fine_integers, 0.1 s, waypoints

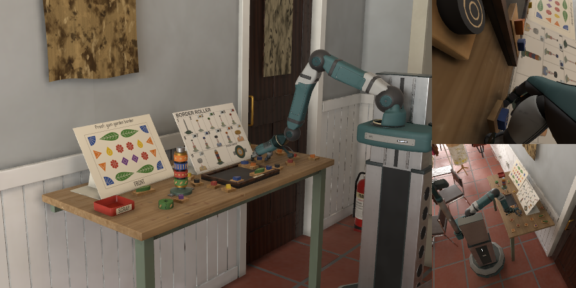R 130 -603 15, -44 -57 -69, 79 -61 0, 35, tips 15 12 124, 15 82 125, 7 43 74. Base. Camera 2180 890 674, -74 -64 -23, -66 76 0
13003,-60288,1479,23393,11476,-9967,3513,1528,1235,12418,1538,8156,12527,655,4340,7388,0,0,0

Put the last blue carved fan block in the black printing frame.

13073,-60311,1510,23533,11426,-9844,2681,1528,1835,12418,1538,7656,12527,653,4341,7400,-64,0,-1
